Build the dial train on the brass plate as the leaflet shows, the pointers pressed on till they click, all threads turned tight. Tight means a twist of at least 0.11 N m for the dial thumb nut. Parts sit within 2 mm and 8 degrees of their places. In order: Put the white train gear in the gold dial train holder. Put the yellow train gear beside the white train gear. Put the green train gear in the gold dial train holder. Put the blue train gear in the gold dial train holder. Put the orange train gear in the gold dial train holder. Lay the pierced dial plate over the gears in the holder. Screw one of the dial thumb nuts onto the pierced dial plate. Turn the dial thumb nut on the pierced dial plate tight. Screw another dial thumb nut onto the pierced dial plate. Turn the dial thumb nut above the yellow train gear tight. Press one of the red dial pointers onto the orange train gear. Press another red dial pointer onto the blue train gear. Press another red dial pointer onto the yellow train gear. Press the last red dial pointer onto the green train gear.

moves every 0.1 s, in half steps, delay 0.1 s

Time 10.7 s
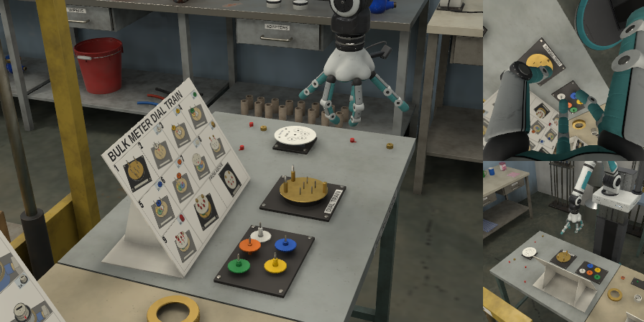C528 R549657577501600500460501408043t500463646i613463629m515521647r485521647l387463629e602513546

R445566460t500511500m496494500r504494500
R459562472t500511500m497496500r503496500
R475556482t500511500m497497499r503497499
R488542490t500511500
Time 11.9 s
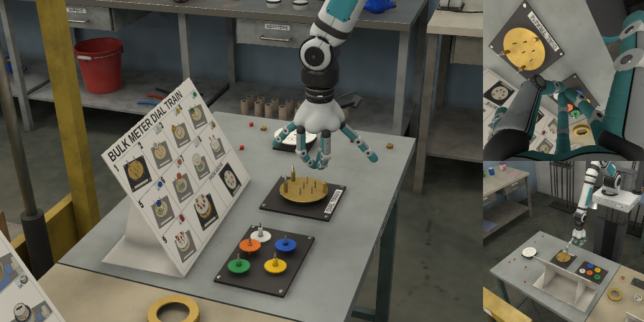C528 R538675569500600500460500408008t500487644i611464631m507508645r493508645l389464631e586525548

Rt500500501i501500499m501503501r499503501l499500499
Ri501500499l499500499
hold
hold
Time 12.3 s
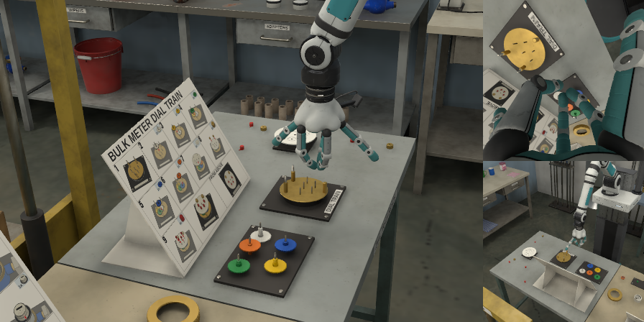C528 R539675569500600500460500408013t500485646i612464630m508511646r492511646l388464630e587525548

R502498502
Re506502497
R502496502e511506494
Re515510494
Re519512491
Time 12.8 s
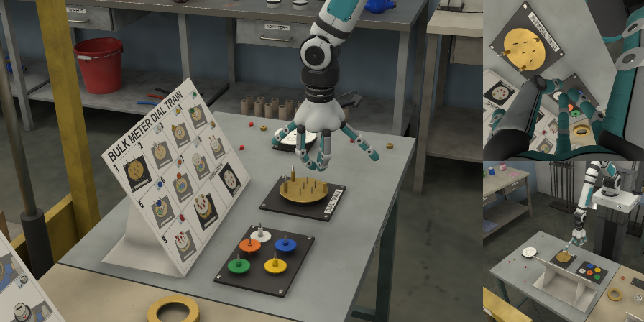C528 R539675570500600500460500408014t500485646i613463629m509512646r491512646l387463629e589526547

Re521516491
Re521516491
Re521518491
Re519518491
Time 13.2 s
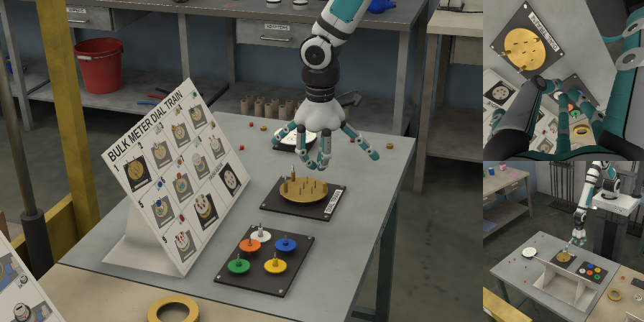C528 R539675570500600500460500408014t500485646i613463629m509512646r491512646l387463629e593529545

R504500499e517516491
Re511512494
hold
R502500502
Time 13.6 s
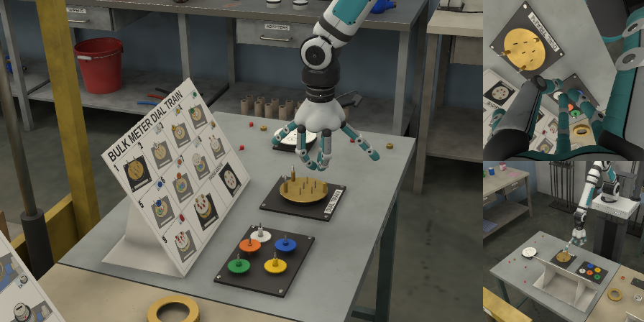C528 R539675569500600500460500408014t500485646i613463629m509512646r491512646l387463629e596532543

hold
hold
hold
R498490498
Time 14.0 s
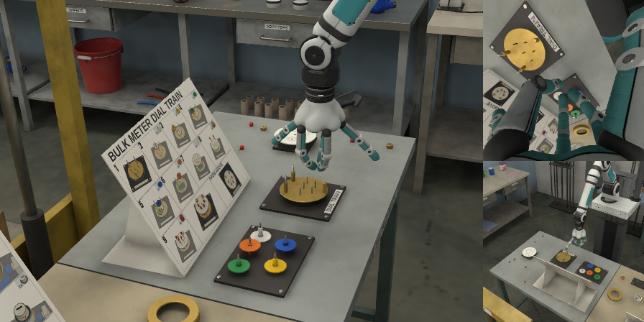C528 R539675570500600500460500408014t500485646i613463629m509512646r491512646l387463629e596532543

R491484495
R476486490
R461492484
R444502476
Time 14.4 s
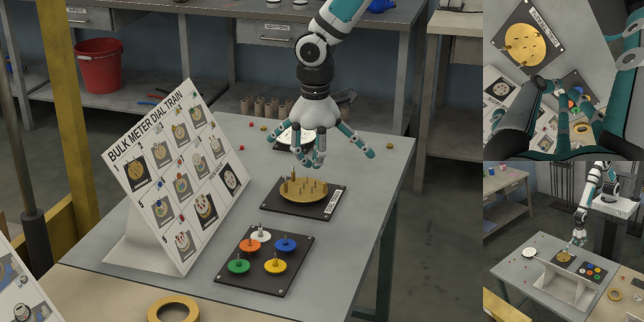C528 R533673567500600500460500408014t500485646i613463629m509512646r491512646l387463629e594532542

R433510472
R426522469
R424532469
R431540470
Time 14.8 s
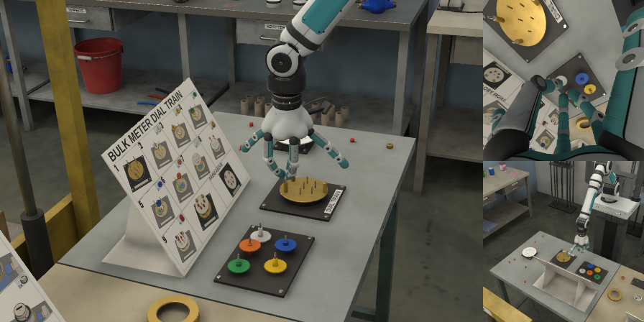C528 R517677561501600500460500408014t500485646i613463629m509512646r491512646l387463629e584540540

R441546475
R457546482
R472544488
R487534494
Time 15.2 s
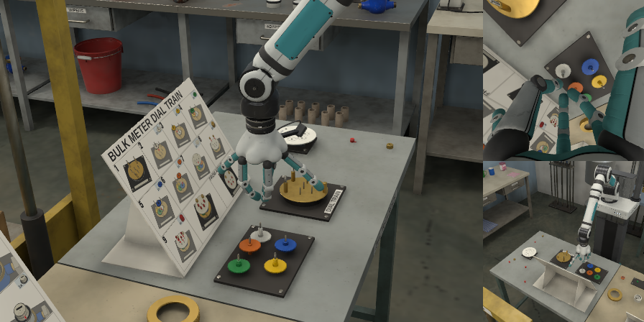C528 R506689556501600500460500408014t500485646i613463629m509512646r491512646l387463629e575551539

R498524498
R502512502500500502500
R502504502
hold
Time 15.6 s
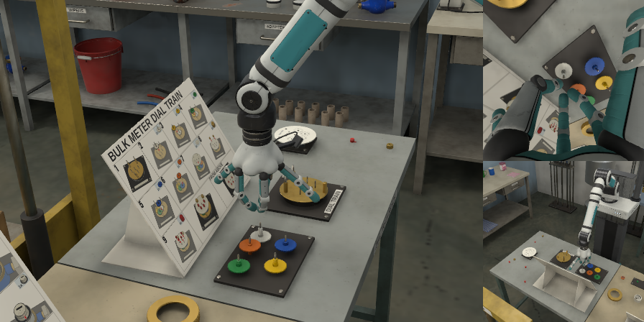C528 R506691556500600500460500408014t500485646i613463629m509512646r491512646l387463629e573553539

hold
hold
R504514501
R504530501
R502540502
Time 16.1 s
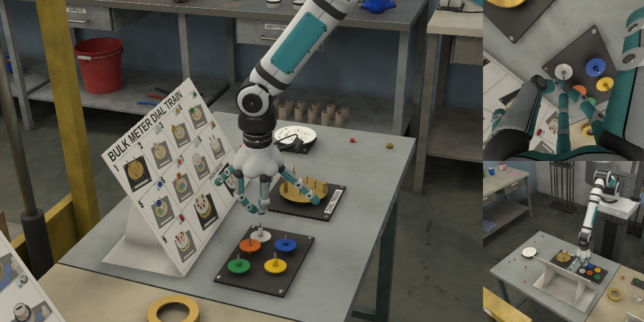C528 R506695556500600500460500408014t500485646i613463629m509512646r491512646l387463629e571555540

R502538502
R502534502
R502526502
R502516502
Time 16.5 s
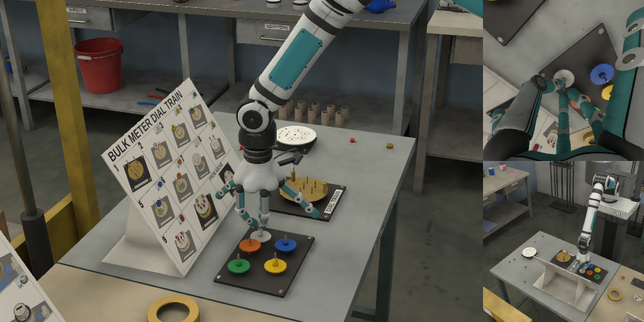C528 R506703556500600500460500408014t500485646i613463629m509512646r491512646l387463629e568560540

R504510501
hold
hold
hold
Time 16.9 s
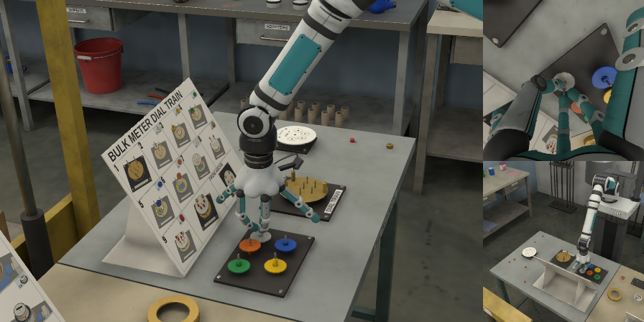C528 R506704556500600500460500408014t500485646i613463629m509512646r491512646l387463629e568561541

Rt500503500m499498500r501498500
R500496500t500505500m498497500r502496500
Rm498496500
Rt500505500m498496500r503496500
Rt500505500m497496500r503496500
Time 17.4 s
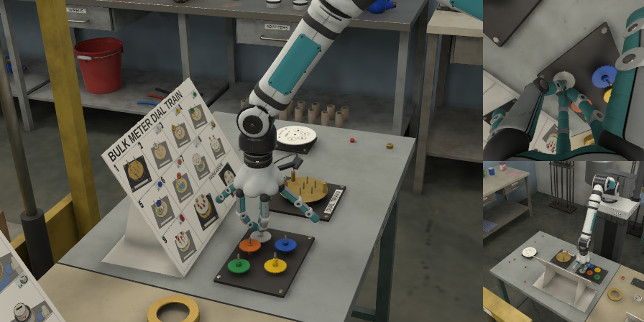C528 R506704556500600500460500408007t500489646i613463629m507510647r493509647l387463629e568561541

Rt500505500m496496500r503496500
Rt500504500m495495502r505495502
Rt500502498m498498498r504496500
Rt500505496i496501504m497496495r504496495l504501504
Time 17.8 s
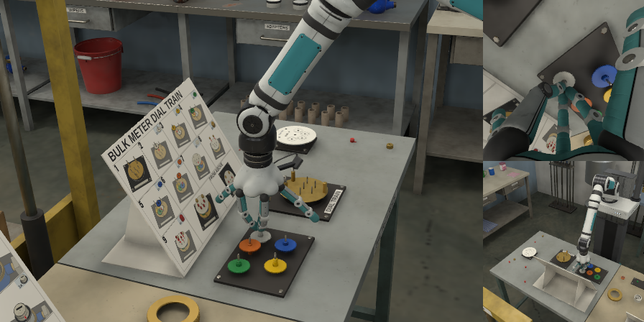C528 R506703556500600500460500408001t500492648i613463629m506507650r494507650l387463629e568561540

Rt500506495i494502505m497496493r503496493l506502505
Rt500506496i494502505m497497496r502498495l506502505
Rt500504498i494502505m498497498r502498497l506502505
Rt500503499i494502505l506502505
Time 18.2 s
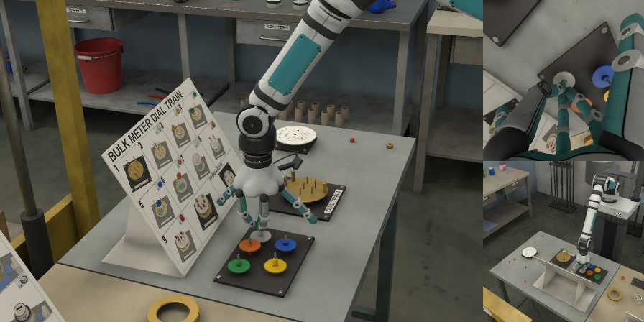C528 R506704556500600500460500408001t500493646i607465634m506508647r494507647l393465634e568561541

Ri494502505l506502505
Ri497501502l504501503
hold
hold
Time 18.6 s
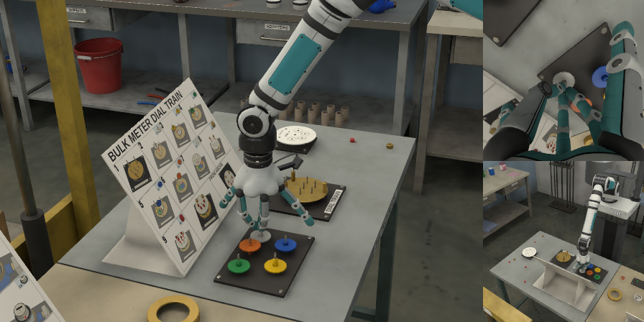C528 R506704556500600500460500408001t500493646i601467639m506508647r494507646l399467639e568561541

R502486500i499500501
R502472502
R505454505
R512442512i501500499r502498499
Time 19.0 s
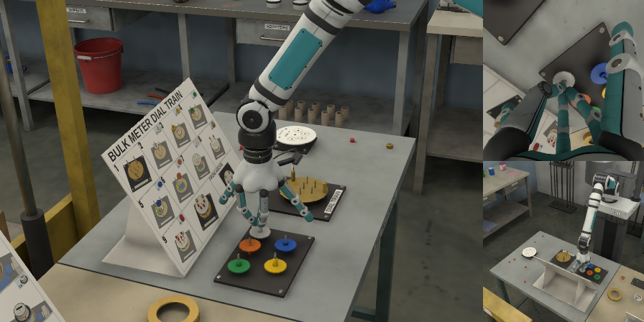C528 R506699556500600500460500408001t500493646i601467639m507507647r495506646l399467639e570558540

R526436534
R540440561
R553452579i499500500m497496497
R558466586
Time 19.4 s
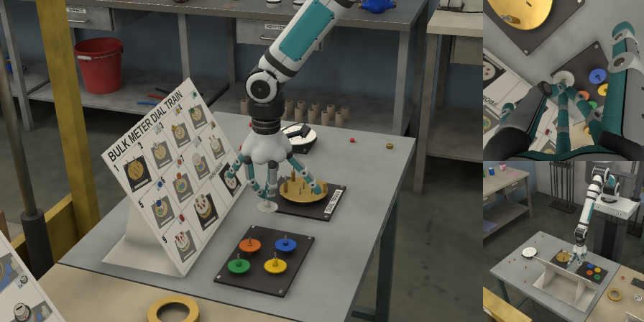C528 R515686570500600500460500408001t500493646i601467639m507507647r495506646l399467639e578548545

R561480590
R561488590t500504498i499501501
R561494590i499501501
R556502586i498501501l501501500
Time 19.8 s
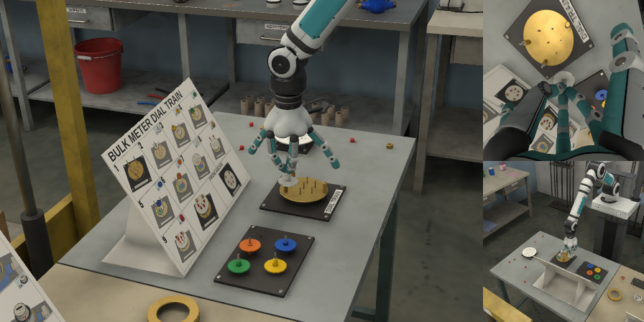C528 R527683590500600500460500408001t500493646i600468639m507507647r495506646l399467639e586545554

R547518570i497501502m496495497l501501501
R534530547t500504497l502501501
R518532524t500505497i497501502r502498498l504501502
R507528507i497501502l503501502
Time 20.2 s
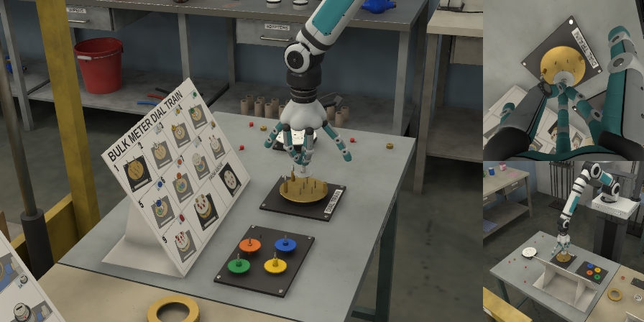C528 R533689598500600500460500408000t500493646i597469641m507507647r495506646l402468640e587548561

R502514500l504501502
R502504500i498501501
hold
hold
R500498500
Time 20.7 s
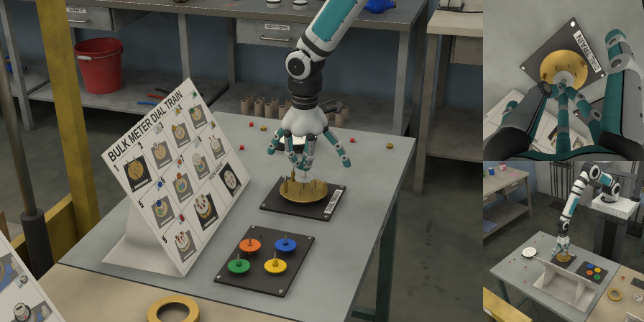C528 R533691599500600500460500408000t500493646i594470643m507507647r495506646l406469643e586549562

hold
hold
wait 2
R502500500496500503500
R502500500489500506500
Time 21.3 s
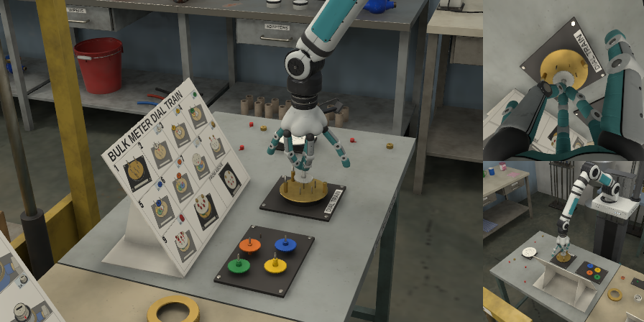C528 R533691598499600499460499408000t500493646i594470643m507507647r495506646l406469643e586549562

R502504502487500506500t501505497i499500500m495494496r502499499l501500501
R504506501
R504510499
R502510498
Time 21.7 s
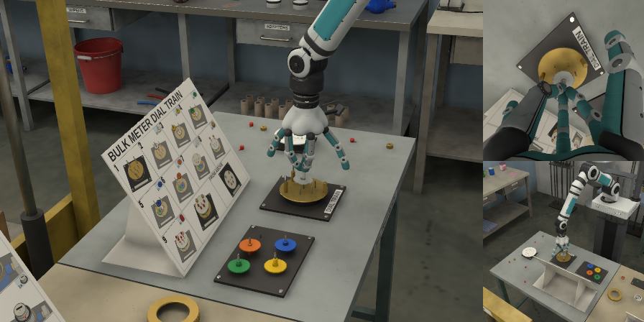C528 R533693598497600493460493409000t500494646i593470643m506507647r495506646l406469643e587551564

R502510500
R504512499
R502498500
hold
